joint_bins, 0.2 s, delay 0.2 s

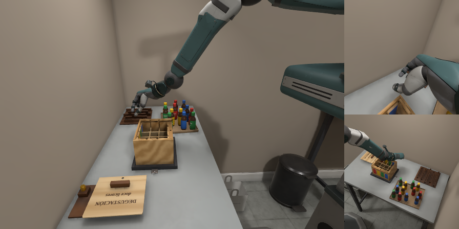R joints -63 68 79 -19 44, 362 669 960, -20 53 -83, 87 48 9, 14, tips 15 27 124, 16 67 125, 6 44 74. Torso joints 810. Base. Camera -320 537 1254, 91 -5 -42, -6 -100 -1

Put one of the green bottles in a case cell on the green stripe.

139 120 140 137 90 38 128 128 128 128 128 128 128 128 128 128 128 128 128
